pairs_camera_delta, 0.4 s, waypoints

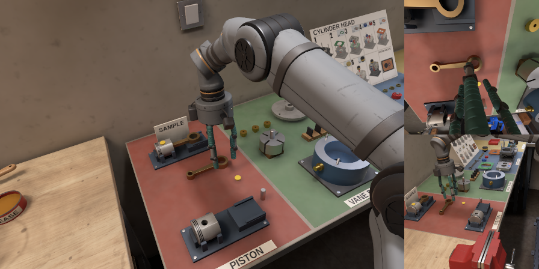R 58 68 759, 14 85 51, 45 -52 73, 60. Camera 578, -11 -79 -61

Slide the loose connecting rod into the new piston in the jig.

position x=+4 y=-3 z=+28 rotation rx=+5.2 ry=-9.2 rz=-4.3
